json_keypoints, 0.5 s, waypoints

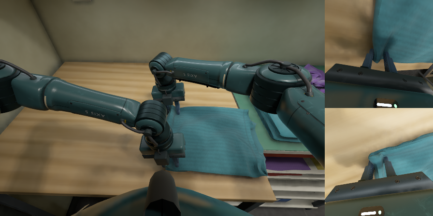R 538 -43 818, -2 -22 -98, -11 -97 22, 29. L 325 -23 818, -2 -22 -97, -9 -97 22, 29. Base. Head 0 46. Camera 109 0 1278, 70 0 -72, 0 -100 0
{"right": {"points": [539.9, -17.3, 934.7, 540.2, -19.4, 812.2, 534.8, -67.2, 823.0]}, "left": {"points": [327.4, 3.3, 935.4, 323.0, -47.4, 823.9, 327.3, 0.5, 812.9]}, "base": [0.0, 0.0, 0.000], "head": [-0.001, 0.801]}

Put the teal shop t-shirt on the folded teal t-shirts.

{"right": {"points": [539.8, -20.3, 934.0, 539.5, -27.7, 812.7, 535.3, -64.9, 821.1]}, "left": {"points": [328.1, -1.0, 934.4, 323.4, -45.3, 821.3, 326.8, -7.8, 813.0]}, "base": [0.1, 0.1, 0.000], "head": [0.000, 0.804]}
